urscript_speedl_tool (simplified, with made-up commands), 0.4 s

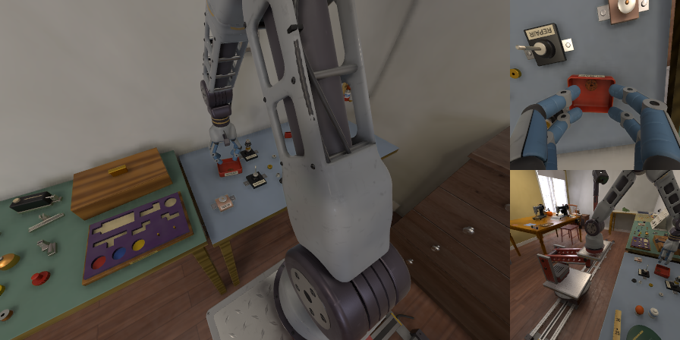R -114 453 530, 0 100 1, -94 0 -34, 39, tips 18 -28 147, 18 28 147, -18 27 147, -18 -28 147. Base. Head -31 45. Camera 549, 0 71 71, 100 0 0

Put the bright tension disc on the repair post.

speedl(in_tool([0.178, 0.081, -0.021, -0.01, 0.01, -0.21]), a=5)
rq_move(174)
set_thumb([0.000, 0.000, 0.000])
set_index([0.000, 0.000, 0.000])
set_middle([0.000, 0.000, 0.000])
set_ring([0.000, 0.000, 0.000])
set_base([0.000, 0.000, 0.000])
set_head([0.00, 0.00])
